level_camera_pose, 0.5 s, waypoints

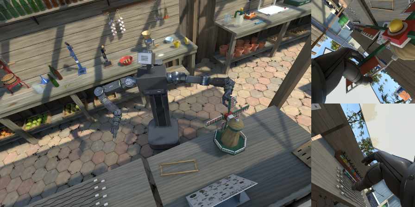R -497 1107 690, -24 66 -71, 20 -68 -70, 67, tips 13 -1 105, 20 79 105, 5 79 105, -9 34 55, -18 33 50. L 430 917 767, 33 0 -95, 93 -17 32, 51, tips 13 -8 104, 20 -71 105, 5 -71 105, -9 -36 47, -18 -35 43. Base. Camera 1408, -10 73 67, 99 14 0
R376777422476566429520432430067t500500500i500500500m500500500r500500500l500500500 L607729442533500405593483532051t500500500i500500500m500500500r500500500l500500500 B500500500

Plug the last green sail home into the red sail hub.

L607726442533500405593483532036t501478497i499512499m500509498r500501500
